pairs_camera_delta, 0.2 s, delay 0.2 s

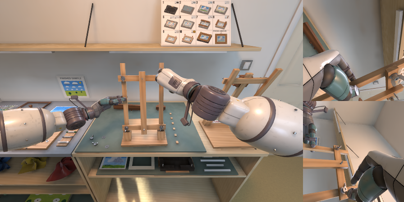R 62 -101 559, -1 -26 97, -82 -56 -16, 4, tips 22 40 153, 24 75 155, 9 54 93. L -153 -11 669, 98 -20 -5, 0 25 -97, 1, tips 23 -44 153, 26 -74 155, 9 -56 78. Base. Head 0 30. Camera 1444, 0 -87 -50

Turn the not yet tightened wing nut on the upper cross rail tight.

R: position x=-2 y=-1 z=+1 rotation rx=-0.5 ry=+4.3 rz=-17.3 thumb thumb_x=+0 thumb_y=+0 thumb_z=+0 index index_x=+0 index_y=-1 index_z=+0 middle middle_x=+0 middle_y=+0 middle_z=+0 | L: position x=+0 y=+1 z=+0 rotation rx=+0.2 ry=+0.0 rz=+0.0 grip=-1 thumb thumb_x=+0 thumb_y=-23 thumb_z=-8 index index_x=+3 index_y=+22 index_z=-8 middle middle_x=+0 middle_y=+0 middle_z=+0 | base forward=+0 left=+0 turn_left=+0.0
